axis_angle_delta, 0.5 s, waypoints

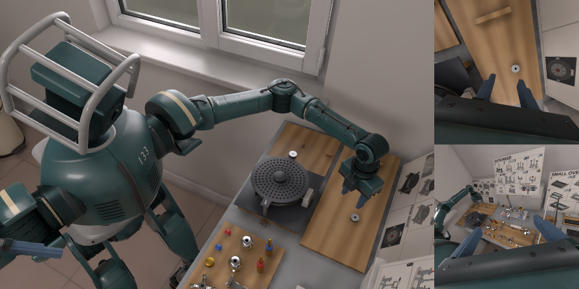R 316 -244 457, 56 68 -47, 73 -67 -10, 110. L 482 472 101, 0 -1 -100, 97 -25 0, 47. Base. Camera 665 -185 994, -51 45 -74, 71 71 -6

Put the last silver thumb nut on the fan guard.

right position: 0.0 0.0 0.0
left position: 2.7 -0.1 -2.2; rotation: 0.46 -0.74 -0.49 0.4
base: -0.1 0.0 0.0
